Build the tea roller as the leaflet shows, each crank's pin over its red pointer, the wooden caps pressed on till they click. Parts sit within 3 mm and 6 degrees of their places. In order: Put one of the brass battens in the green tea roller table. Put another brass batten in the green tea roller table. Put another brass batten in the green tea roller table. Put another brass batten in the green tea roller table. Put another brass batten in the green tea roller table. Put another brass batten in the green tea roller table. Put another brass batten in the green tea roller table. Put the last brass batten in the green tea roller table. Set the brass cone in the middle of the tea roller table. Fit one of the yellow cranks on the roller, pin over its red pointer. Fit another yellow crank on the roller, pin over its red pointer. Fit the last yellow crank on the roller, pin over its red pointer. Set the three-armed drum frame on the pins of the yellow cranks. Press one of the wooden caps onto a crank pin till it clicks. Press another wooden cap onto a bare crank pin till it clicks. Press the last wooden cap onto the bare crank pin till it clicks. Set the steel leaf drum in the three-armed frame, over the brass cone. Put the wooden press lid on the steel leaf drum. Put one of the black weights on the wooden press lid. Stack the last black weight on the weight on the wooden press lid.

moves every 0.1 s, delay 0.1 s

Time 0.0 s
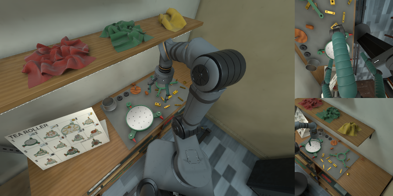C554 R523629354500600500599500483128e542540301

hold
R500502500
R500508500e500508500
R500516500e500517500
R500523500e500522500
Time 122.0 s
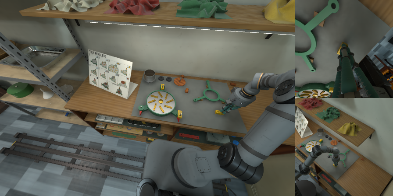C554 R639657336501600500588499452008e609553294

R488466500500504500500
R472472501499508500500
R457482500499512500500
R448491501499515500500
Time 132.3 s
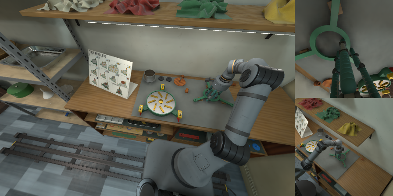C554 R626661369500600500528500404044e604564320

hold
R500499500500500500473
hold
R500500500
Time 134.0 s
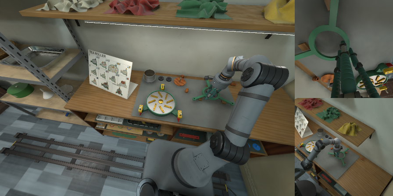C554 R619655368500600500528500404030e600558316

R447491487
R447492486
R447492487
R447492487
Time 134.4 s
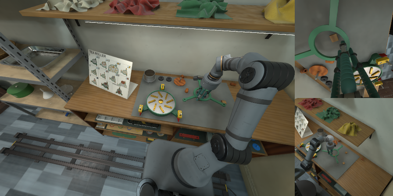C554 R597651362501600500527500404030e589552309

R446491486
R447491486
R447491487
R447491487
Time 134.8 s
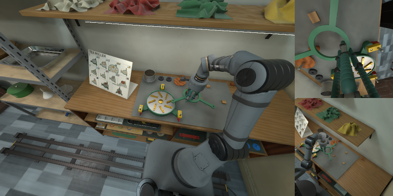C554 R574647356501600500527500404030e579547304

R448491487
R447491486
R448492487
R448492487
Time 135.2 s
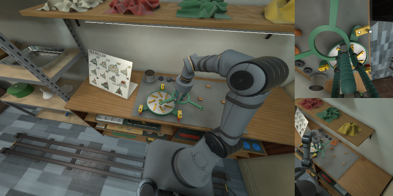C554 R551644351500600500527500404030e570544301

R448491487
R449491487
R456493489
R465496491
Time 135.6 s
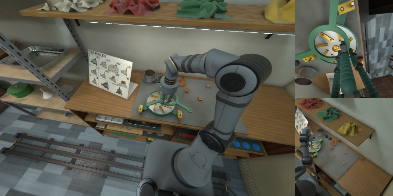C554 R528640345500600500527500404030e561544301

R479503495
R490508498
R497508500
R500505500500500500500
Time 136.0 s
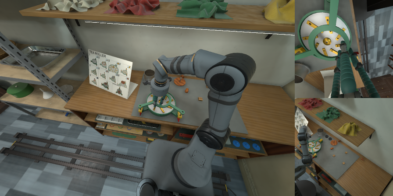C554 R517641343500600500528500404030e555545303

hold
hold
hold
R500500500
R500502500
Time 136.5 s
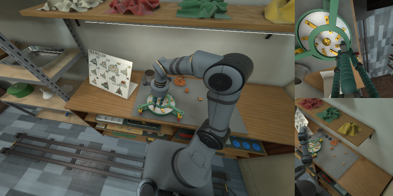C554 R517643343500600500527500404030e554545304

R500504500
R500504500
R500504500
R500504500
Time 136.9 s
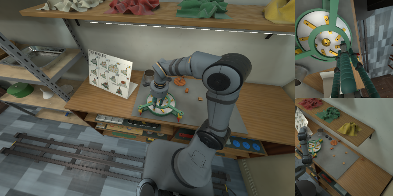C554 R517645343500600499528500404030e554545304

R500505500
R500505500
R501504500501500499500
R501504500e501504499
